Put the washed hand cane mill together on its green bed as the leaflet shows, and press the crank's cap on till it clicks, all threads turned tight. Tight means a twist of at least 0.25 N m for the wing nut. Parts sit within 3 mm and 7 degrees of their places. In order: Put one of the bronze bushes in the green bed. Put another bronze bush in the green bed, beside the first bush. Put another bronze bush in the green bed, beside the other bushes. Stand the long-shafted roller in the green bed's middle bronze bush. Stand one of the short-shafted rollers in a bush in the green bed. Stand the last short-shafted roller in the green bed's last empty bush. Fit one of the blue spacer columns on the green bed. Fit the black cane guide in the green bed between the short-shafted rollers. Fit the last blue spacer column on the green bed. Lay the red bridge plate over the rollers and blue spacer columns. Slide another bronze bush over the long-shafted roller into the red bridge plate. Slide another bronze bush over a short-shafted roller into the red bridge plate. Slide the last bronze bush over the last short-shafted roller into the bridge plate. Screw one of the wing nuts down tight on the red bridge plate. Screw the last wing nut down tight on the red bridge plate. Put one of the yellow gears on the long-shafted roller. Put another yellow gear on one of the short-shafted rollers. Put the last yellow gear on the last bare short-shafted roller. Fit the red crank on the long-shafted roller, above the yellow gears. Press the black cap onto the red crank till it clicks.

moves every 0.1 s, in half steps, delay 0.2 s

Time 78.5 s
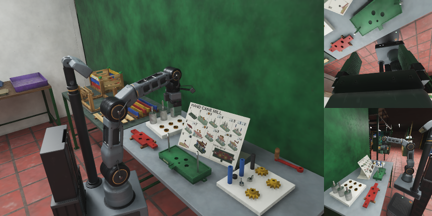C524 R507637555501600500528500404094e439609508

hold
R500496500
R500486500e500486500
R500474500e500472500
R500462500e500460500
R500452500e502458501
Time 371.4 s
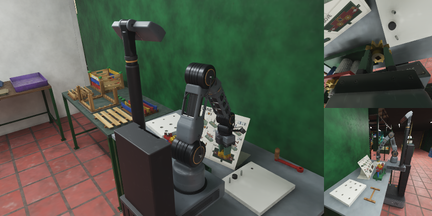C524 R567690535501600500544499410029e532574496

R407462546498504501500
R406462541500506500500
R403464531501506502500
R400466522501504502500
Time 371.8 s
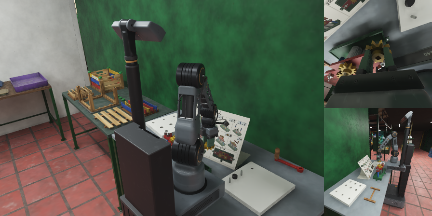C524 R547682545501600499541499409029e523572491

R402474518501504502500
R411484516500504500500
R435498511
R461508507500502503500
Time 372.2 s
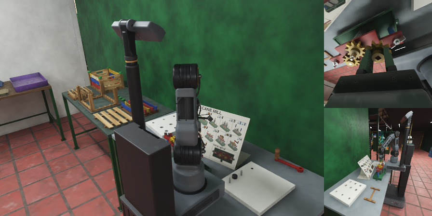C524 R526676549501600500538500407029e517571486

R484508503
hold
hold
R500498500
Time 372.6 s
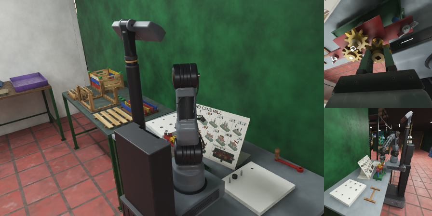C524 R519678551500600500537500407029e517571487

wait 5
R501504502
R504510502501498502500
R504514502
R503512500
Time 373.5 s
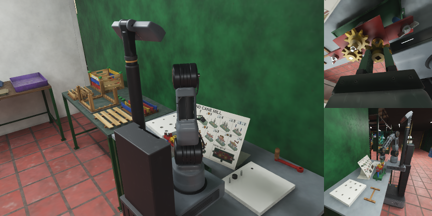C524 R519678551500600500537500407029e517571487

R500506500
hold
hold
R498506501
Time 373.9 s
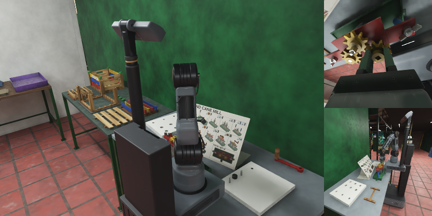C524 R519681551499600500537501407029e517571490

R498514501
R500518500
R500516500
R500516500
R500514500
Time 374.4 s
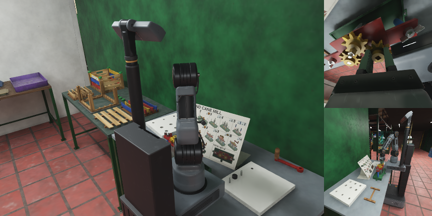C524 R519683551499600500538501407029e517572492

R499508498
hold
hold
R498502501500500500510
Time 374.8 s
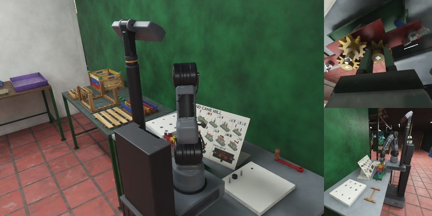C524 R519686551499600500537501407029e517572495

R498502501500500500509
hold
hold
R500498500
R502484499
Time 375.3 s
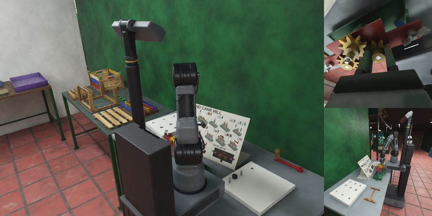C524 R519686551499600501538501407038e517572495

R502468499
R500454500
R504446502
R525444502500498500500
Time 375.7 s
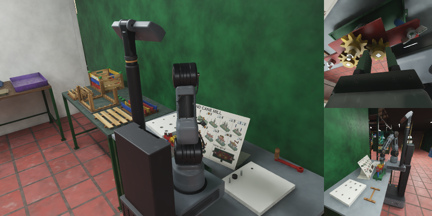C524 R519683551499600501538501407038e517572492

R552446503
R582460506500496500500
R603476509
R613486511499496498500
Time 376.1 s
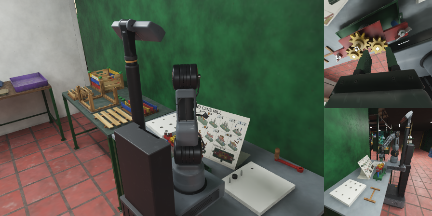C524 R525671551499600501538501408038e517571483

R614486510499496498500
R613486508499494498500
R616484509
R616486509499496498500
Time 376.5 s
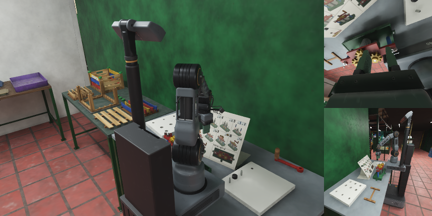C524 R547667553499600501541501409038e520571487

R616486509500494500500
R614486510
R617486510500496497500
R617486510500494497500
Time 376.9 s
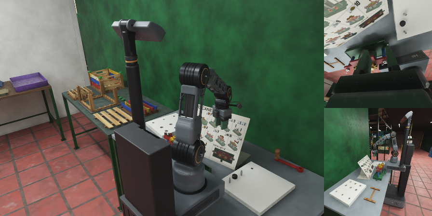C524 R571664555499600500544501410038e528573494

R616486509
R616488509499496498500
R614494510499496498500
R607518511502496499500
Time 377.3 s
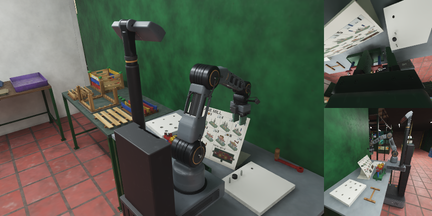C524 R595660556499600500547501412038e539577501

R600544509502496499500
R587568507500496500500
R579584506499496498503
R575592507
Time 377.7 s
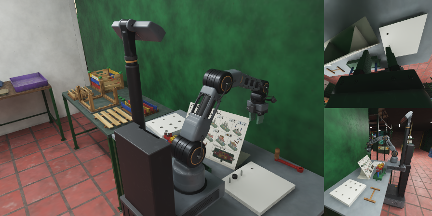C524 R618663558499600500550501413038e554587508

R575592507502498499500
R575592507502496499500
R575592507502496499504
R572588507
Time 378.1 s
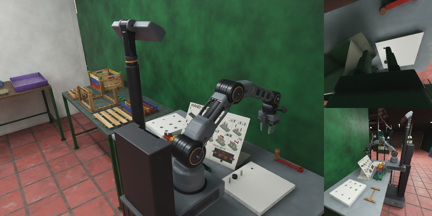C524 R634681559499600500552500414038e568602514

R563582506502498499500
R546564505
R527546503
R511524504
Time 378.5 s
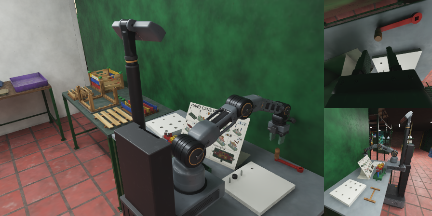C524 R649698560499600500554500416042e579623518

hold
hold
hold
hold
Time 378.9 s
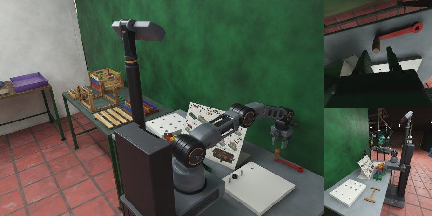C524 R652704560500600500554500416042e582632518

R497514503
R494530502
R493544504
R495548504
R497540503
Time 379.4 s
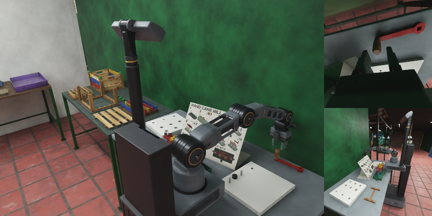C524 R652707561500600500554500416042e582632519

R498530501
R500514500
hold
hold
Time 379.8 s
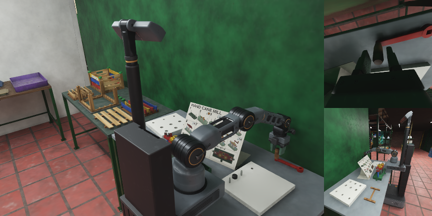C524 R651716561500600500554500416042e582637519

R500500500500500500468
hold
R500500500
hold
hold
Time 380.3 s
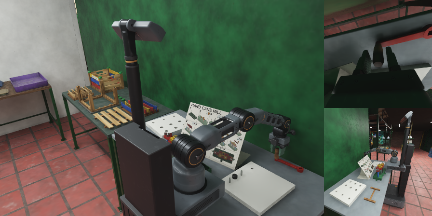C524 R651716561500600500554500416035e583638519

hold
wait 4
R500492500
R499480498
R493456498499496498500
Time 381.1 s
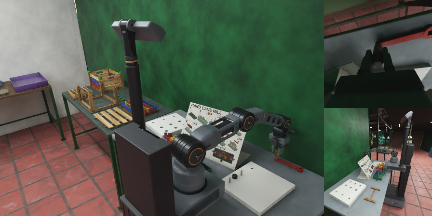C524 R651716561500600500554500416024e582638519

R480436496499490498500
R462418493500472500500
R446410489500456500500
R436406484498448501500
